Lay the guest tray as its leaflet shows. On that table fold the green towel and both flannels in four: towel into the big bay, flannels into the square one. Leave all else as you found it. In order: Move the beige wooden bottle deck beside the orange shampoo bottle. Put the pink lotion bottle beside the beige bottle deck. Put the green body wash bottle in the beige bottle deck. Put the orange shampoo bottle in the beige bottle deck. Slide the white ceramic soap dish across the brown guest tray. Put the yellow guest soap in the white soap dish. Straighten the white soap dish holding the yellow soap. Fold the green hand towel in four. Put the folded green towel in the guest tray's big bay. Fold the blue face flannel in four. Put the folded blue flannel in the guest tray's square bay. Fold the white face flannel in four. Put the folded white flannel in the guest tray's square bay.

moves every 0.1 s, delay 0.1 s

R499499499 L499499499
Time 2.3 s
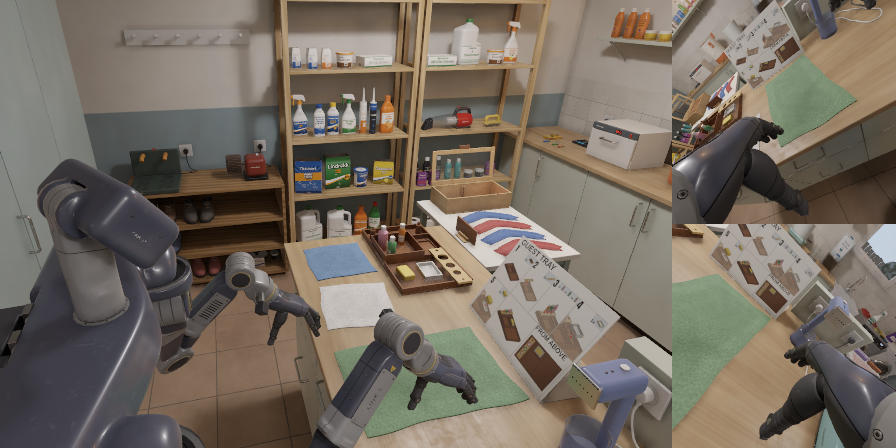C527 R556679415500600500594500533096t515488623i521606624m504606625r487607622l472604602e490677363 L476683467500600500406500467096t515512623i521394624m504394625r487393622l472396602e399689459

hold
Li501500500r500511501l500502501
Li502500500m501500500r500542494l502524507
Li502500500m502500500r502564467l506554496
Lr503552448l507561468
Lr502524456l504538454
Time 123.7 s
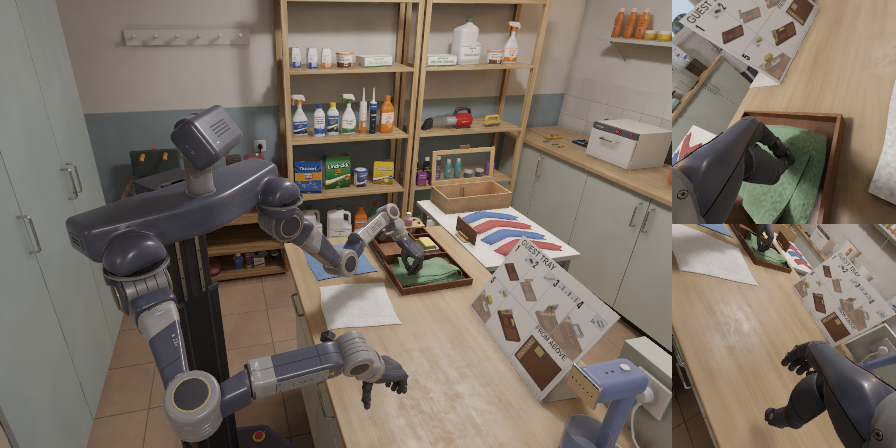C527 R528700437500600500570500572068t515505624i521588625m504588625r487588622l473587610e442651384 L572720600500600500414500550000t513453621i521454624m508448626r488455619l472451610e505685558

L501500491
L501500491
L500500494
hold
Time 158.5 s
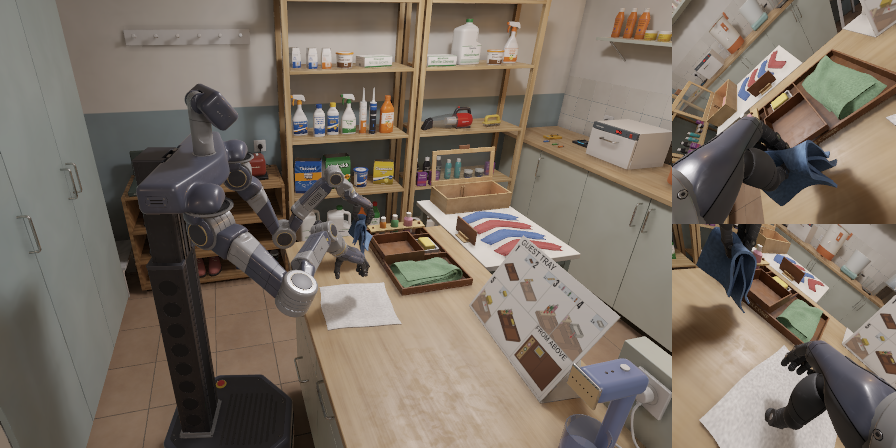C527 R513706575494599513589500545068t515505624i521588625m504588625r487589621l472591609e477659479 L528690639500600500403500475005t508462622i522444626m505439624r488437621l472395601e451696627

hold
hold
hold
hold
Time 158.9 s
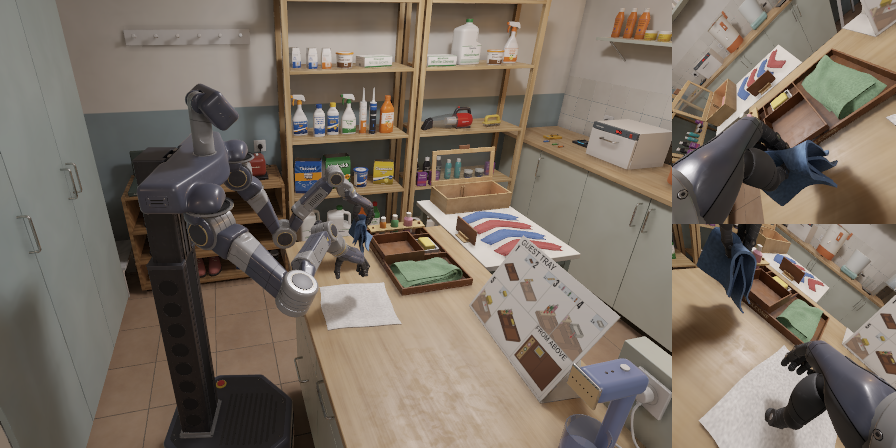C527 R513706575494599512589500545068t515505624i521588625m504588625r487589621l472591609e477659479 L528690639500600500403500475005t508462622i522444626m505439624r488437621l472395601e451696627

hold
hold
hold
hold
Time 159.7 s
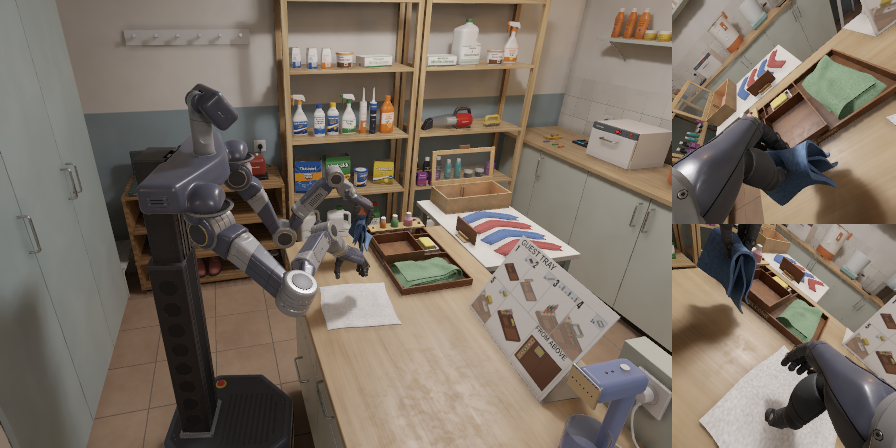C527 R513706575494599512589500545068t515505624i521588625m504588625r487589621l472591609e477659479 L528690639500600500403500475005t508462622i522444626m505439624r488437621l472395601e451696627

hold
hold
L501501500
L508509501
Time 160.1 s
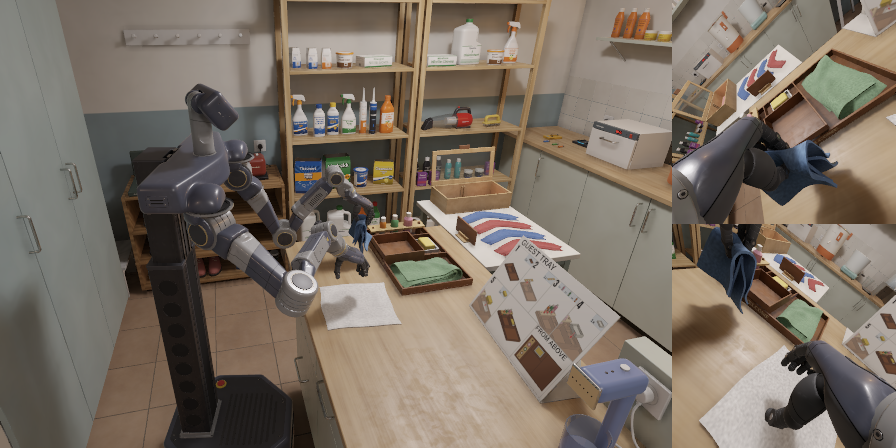C527 R513706575494599512589500545068t515505624i521588625m504588625r487589621l472591609e477659479 L529691639500600500403500475005t508462622i522444626m505439624r488437621l472395601e451696627

L516516502
L523516504500500501500
L527511506
L528507507499499502500
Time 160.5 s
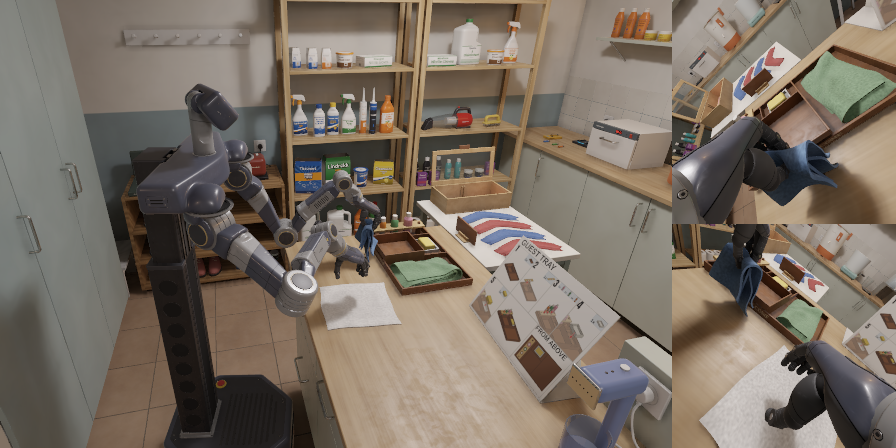C527 R513706575494599512589500545068t515505624i521588625m504588625r487589621l472591609e477659479 L537697641498600500403498475005t508462622i522444626m505439624r488437621l472395601e452695627

L528505508499499503500
L527504508499500502500
L526505507500500501500
L524506506500500501500
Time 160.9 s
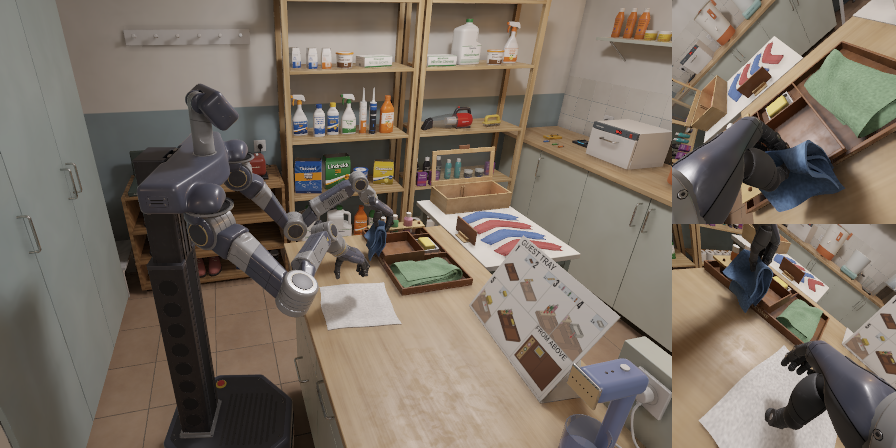C527 R514706575494599512589500545068t515505624i521588625m504588625r487589621l472591609e477659479 L550700644494600498403493475005t508462622i522444626m505439624r488437621l472395601e461688629

L524506505500500502500
L524506506499500502500
L523507506
L520508506500500500500
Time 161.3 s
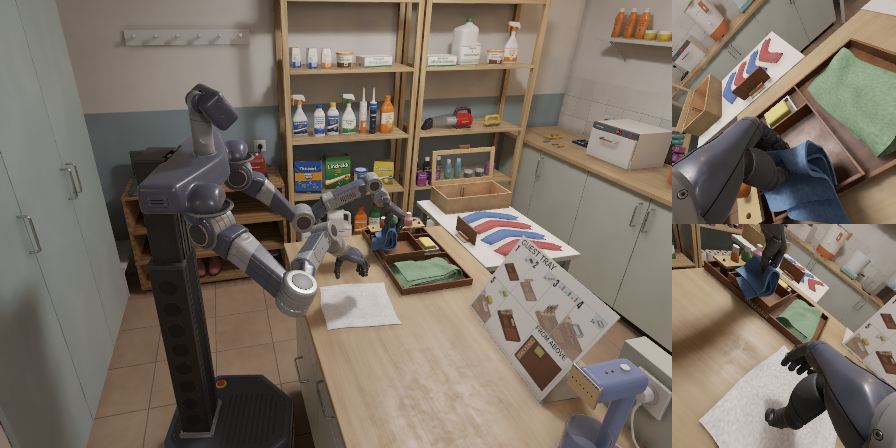C527 R513706575494599512589500545068t515505624i521588625m504588625r487589621l472591609e477659479 L561703647490599497404490475005t508462622i522445626m505440624r488437621l472395601e469680631

L518509505
L516511504501500498500
L514511504
L508506502
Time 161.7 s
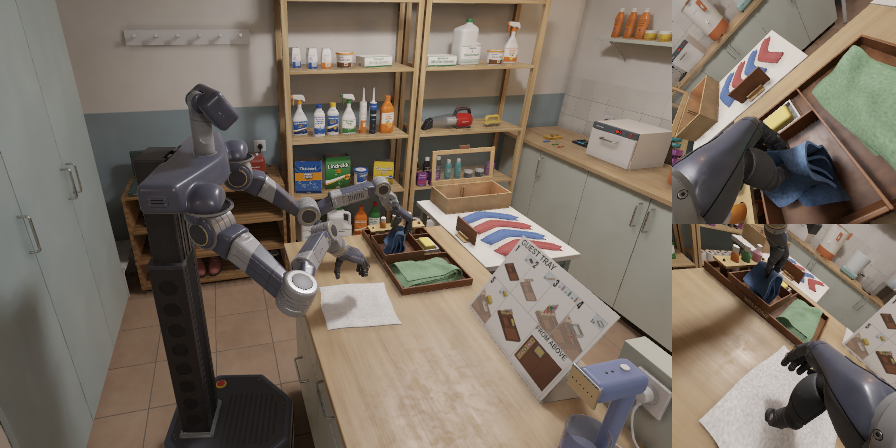C527 R513706575494599512589500545068t515505624i521588625m504588625r487589621l472591609e477659479 L569708649491600498404490475005t508462622i522445626m505440624r488437621l472395601e473674632

hold
hold
hold
L499499500
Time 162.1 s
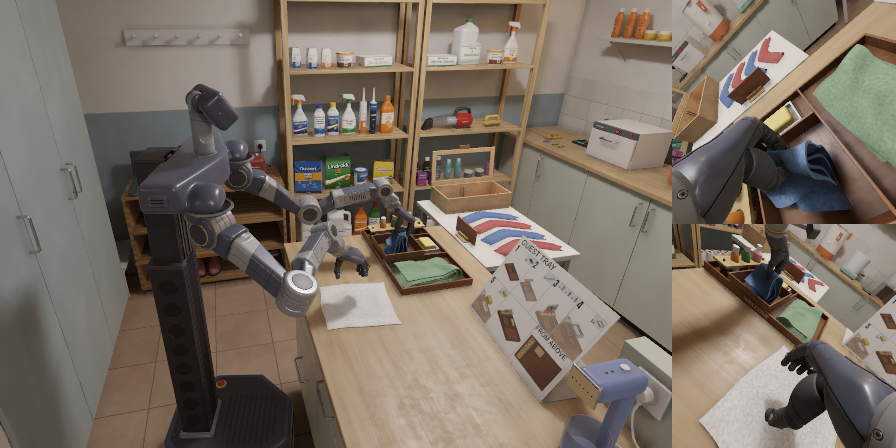C527 R513706575494599512589500545068t515505624i521588625m504588625r487589621l472591609e477659479 L571709650491600498404491475005t508462622i522445626m505440624r488437621l472395601e475672633

L499500500
L498504499
L498509498500500501500
L498510498499500502500
L498510498
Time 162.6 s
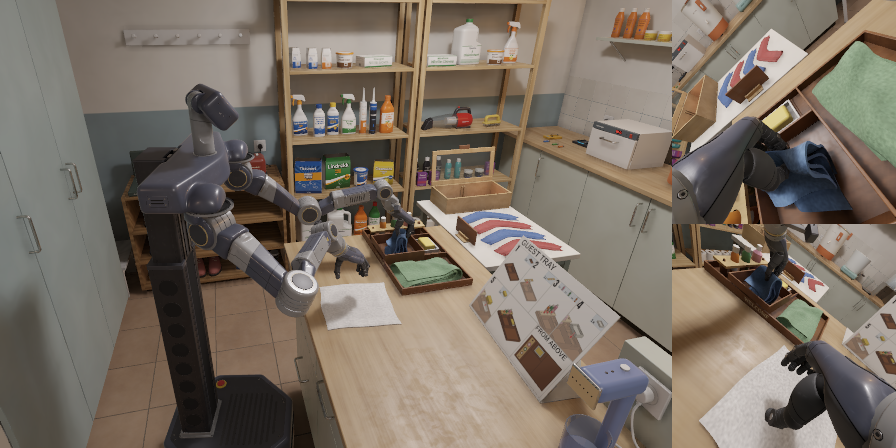C527 R513706575494599512589500545068t515505624i521588625m504588625r487589621l472591609e477659479 L571711649491600498404490475005t508462622i522445626m505440624r488437621l472395601e474672632

L498511499
L498512499
L499513499501500499500
L499512500501500498500
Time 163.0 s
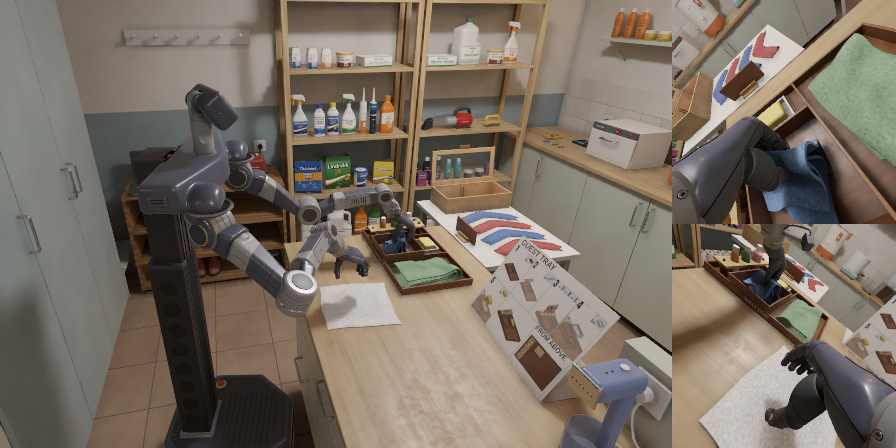C527 R513706575494599513589500545068t515505624i521588625m504588625r487589621l472591609e477659479 L571716649490599497404489475005t508462622i522445626m505440624r488437621l472395601e474673632

L499510501
hold
hold
hold
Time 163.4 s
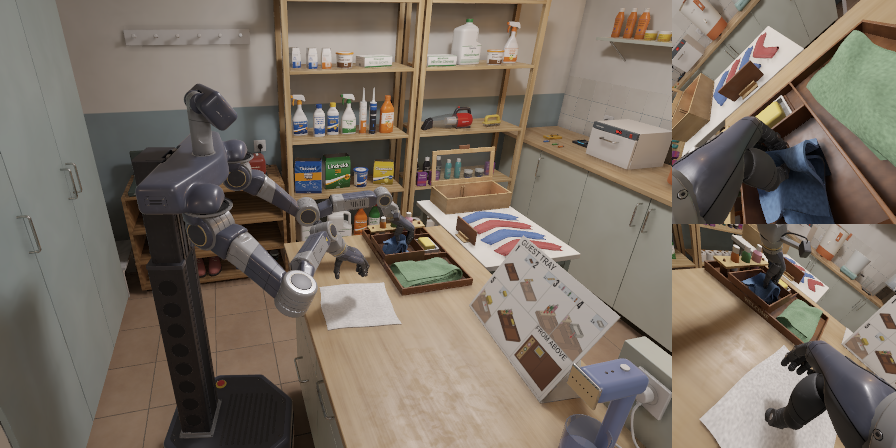C527 R513706574494599513589500545068t515505624i521588625m504588625r487589621l472591609e477659479 L571718648492600498403492475005t508462622i522444626m505440624r488438621l472394601e474674632

hold
L495495502500500499500
L493484502500500498500
L491476502500500498500
L489470499500500498500
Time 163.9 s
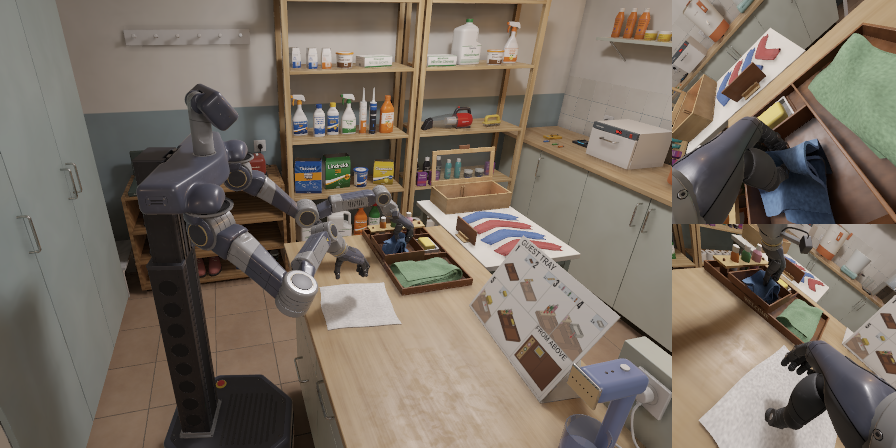C527 R514706575494599513589500545068t515505624i521588625m504588625r487589621l472591609e477659479 L570715649493600499403493475005t508462622i522444626m505440624r488437621l472394601e472676632

L487465497
L485464496
L484464495
L482466495
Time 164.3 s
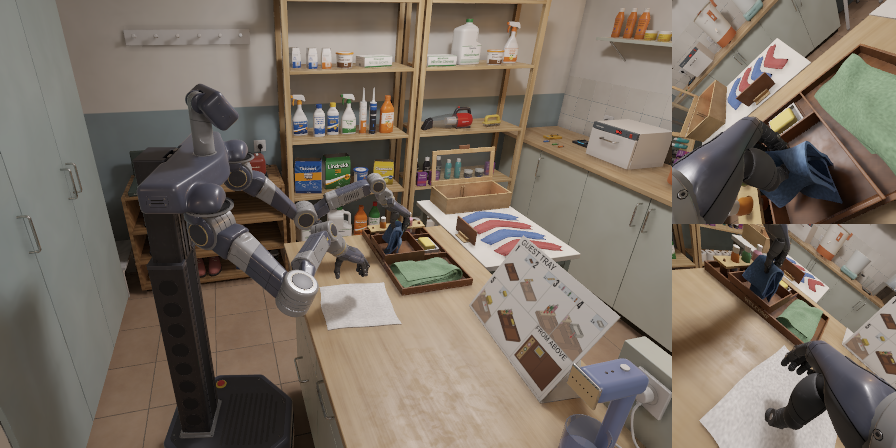C527 R513705575494599512589500545068t515505624i521588625m504588625r487589621l472591609e477659479 L565700648495600499403495475005t508462622i522444626m505440624r488437621l472394601e471678632

L477472494500500500500
L471481493500500499500
L468490491
L466496491500500499500
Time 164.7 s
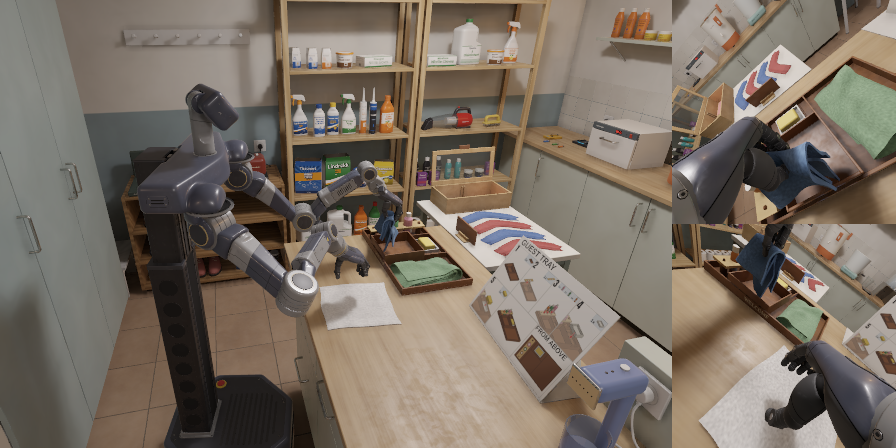C527 R514706575494599512589500545068t515505624i521588625m504588625r487589621l472591609e477659479 L555689646496600499403496475005t508462622i522444626m505440624r488437621l472394601e468680631

L466499491501500499500
L466500491501500499500
L466500491500500499500
L467502492500500499500
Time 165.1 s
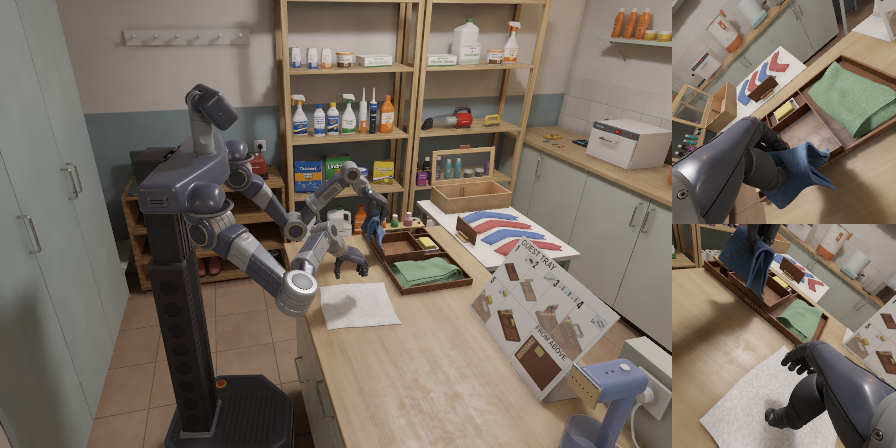C527 R513706575494599512589500545068t515505624i521588625m504588625r487589621l472591609e477659479 L541688642499600500403499475005t508462622i522444626m505440624r488437621l472394601e460689629

L477509494500500499500
L489516497
L501518501
L512516504500500501500
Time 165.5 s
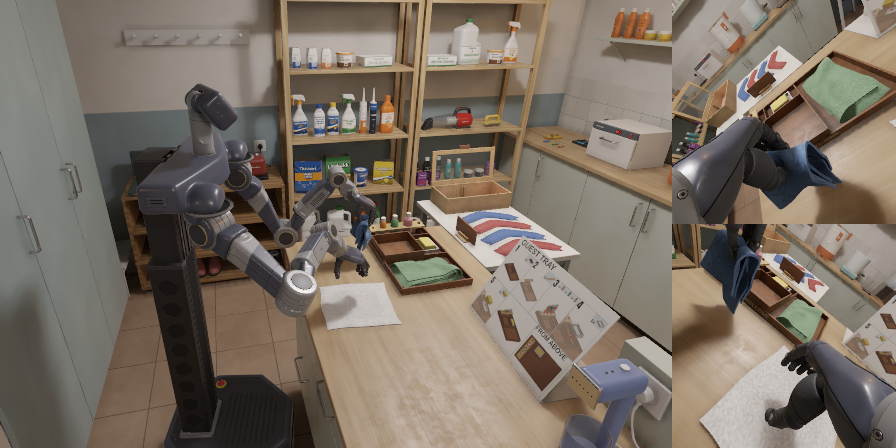C527 R513706575494599513589500545068t515505624i521588625m504588625r487589621l472591609e477659479 L531692639500600500403500475005t508462622i522444627m505439624r488437621l472394601e451695627

L520511506500500502500
L524507506499500502500
L525506506499500502500
L525506507500500502500
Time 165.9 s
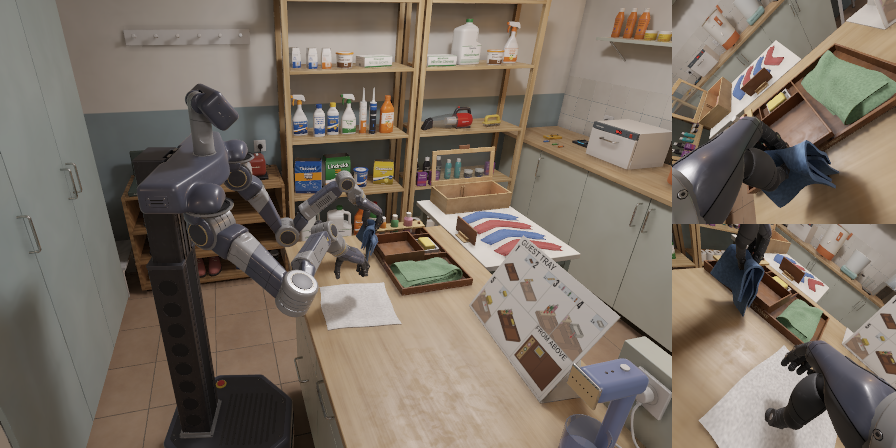C527 R514706575494599512589500545068t515505624i521588625m504588625r487589621l472591609e477659479 L539697641497600499403497475005t508462622i522444626m505439624r488437621l472395601e455693628

L523509506500500502500
L521512505499500502500
L519514505499500502500
L518515505500500502500
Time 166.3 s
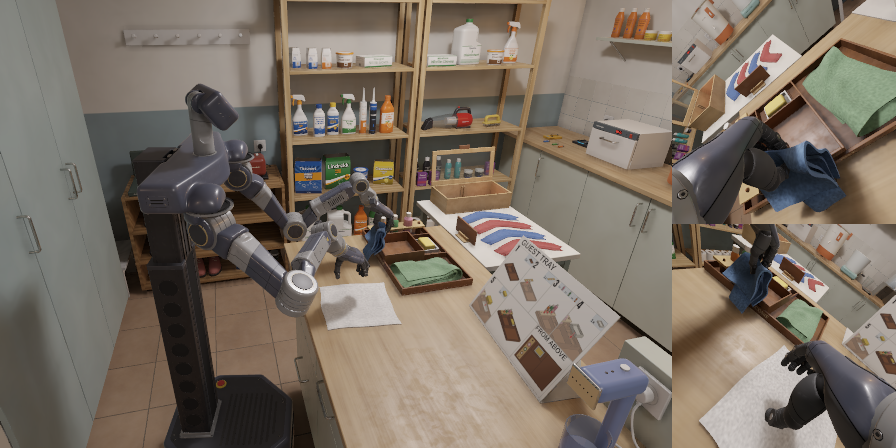C527 R513706575494599512589500545068t515505624i521588625m504588625r487589621l472591609e477659479 L550702644493600498403493475005t508462622i522444626m505439624r488437621l472395601e461688629

L516515505500500502500
L515515504
L514515503
L513515503
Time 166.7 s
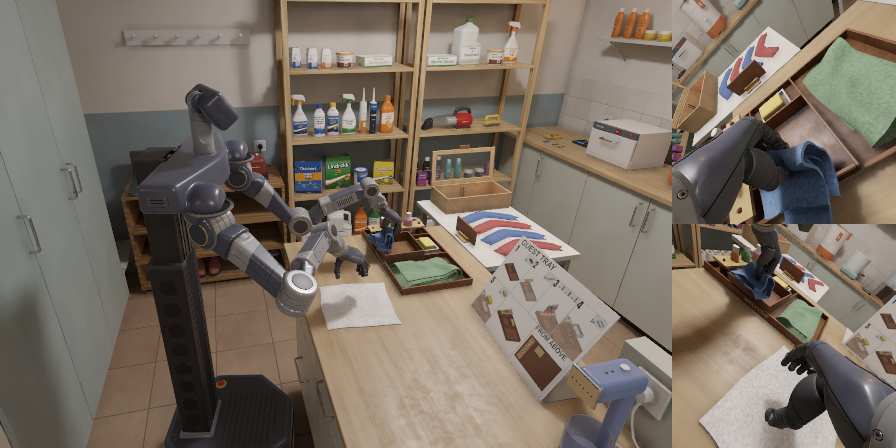C527 R513706575494599512589500545068t515505624i521588625m504588625r487589621l472591609e477659479 L558709646489599498404489475005t508462622i522444626m505439624r488437622l472395601e466683630

L512513503500500498500
L512511504501500496500
L512509503502499493500
L512507503502499491500
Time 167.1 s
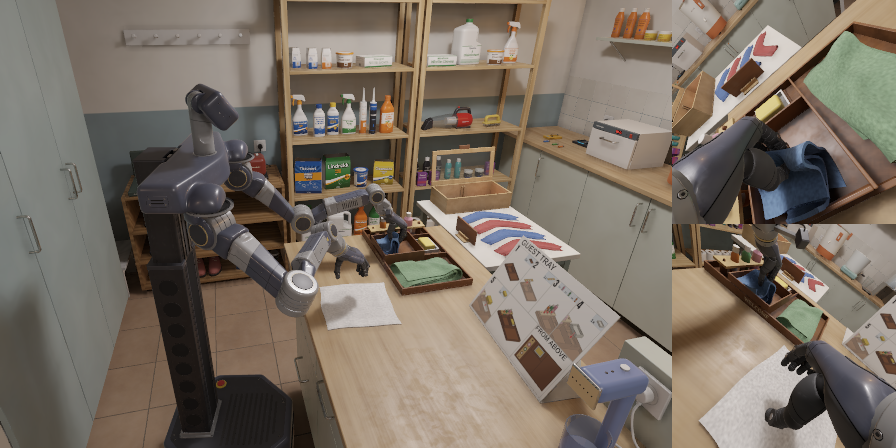C527 R513706575494599512589500545068t515505624i521588625m504588625r487589621l472591609e477659479 L564715648492600498403491476005t508462622i522444627m505439624r488437621l472395601e468681631

L511505502503500490500
L509503503503500489500
L505502501502500492500
hold
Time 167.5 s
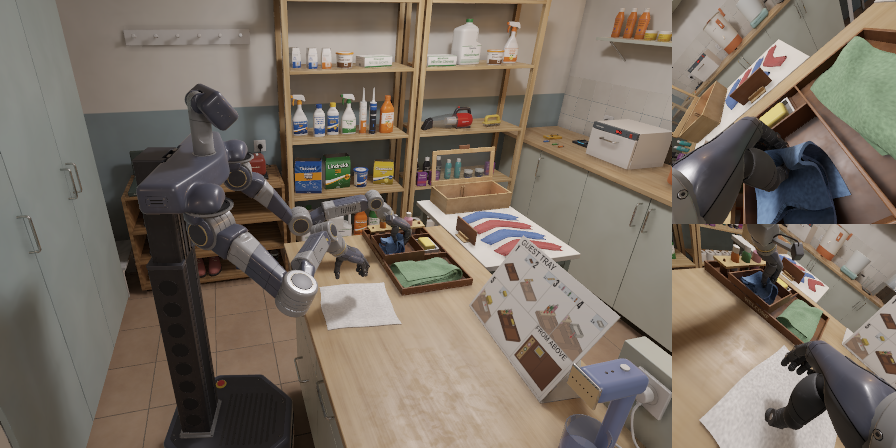C527 R513706575494599513589500545068t515505624i521588625m504588625r487589621l472591609e477659479 L569717649506600502403506475005t508461622i522444627m505439625r488436622l472395601e466684630

hold
hold
L502501501501500497500
L505501501501500495500
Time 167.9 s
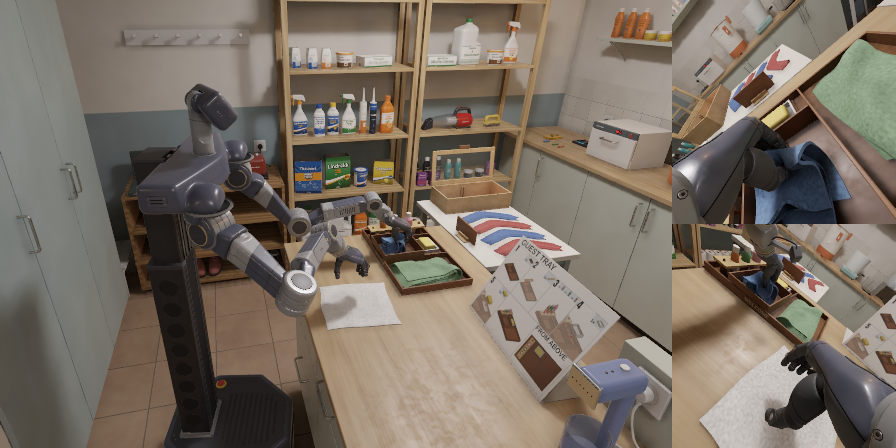C527 R513706575494599513589500545068t515505624i521588625m504588625r487589621l472591609e477659479 L570717649508600502404509475005t508461622i522444627m505438625r488436622l472395601e465684630

L506501500501501494500
L505501500501501494500
L503500501
hold
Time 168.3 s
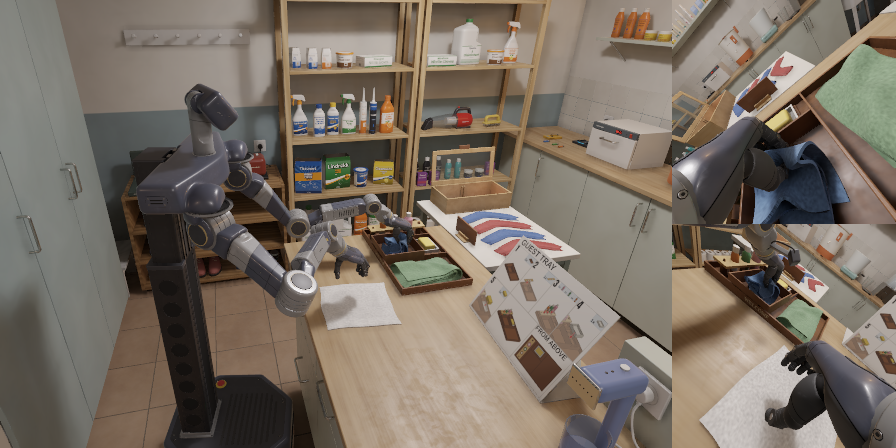C527 R513706575494599513589500545068t515505624i521588625m504588625r487589621l472591609e477659479 L573717650516599504404516475005t508461622i522444627m505438625r488435622l472395601e464686630

hold
hold
L497499499t512467483
L494497499t510478491i498516493m500505498r500502498l500506503
L495497499t508503500i499494499m499493500r500493499l500517507
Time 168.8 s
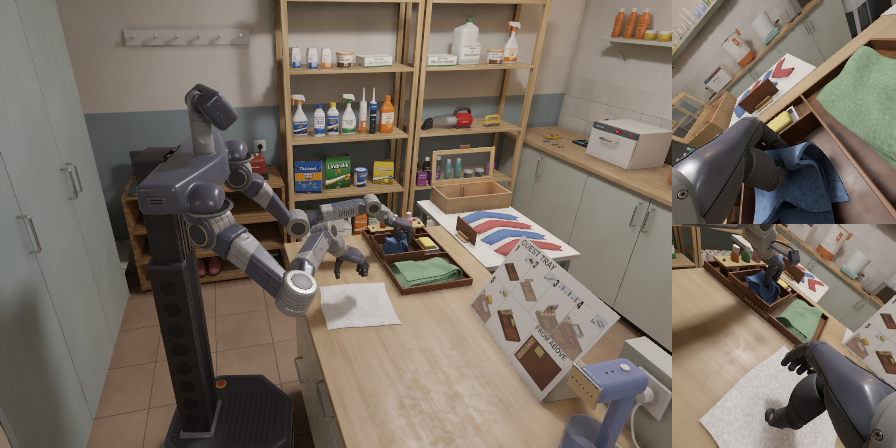C527 R513706575494599513589500545068t515505624i521588625m504588625r487589621l472591609e477659479 L573717650516599504405517475005t508461622i522444627m505438625r488435622l472395601e464686630

L497498499t508521503i499482500m499486500r500489500l499519507
L498497499t508525503i500481498m500485500r500488500l500515504
L498497499t505525502i500482498m500490500r500491500l501511502
L498497500i500493499m500496500r500497500
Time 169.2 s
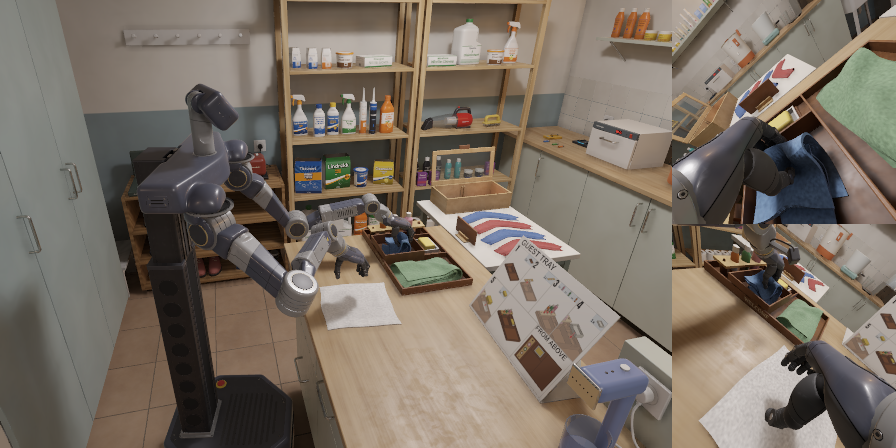C527 R514706575494599512589500545068t515505624i521588625m504588625r487589621l472591609e477659479 L572716649516599504405517476033t515476624i521429626m504426625r488425622l471414608e463687630

L499496500t500502500i500499500
L504493501501500498500t499497500m500501500r500501500
L511491503501500496500t499491500r500504500l500505500
L515493504501500496500t500486498i500505499m500503499r500504500
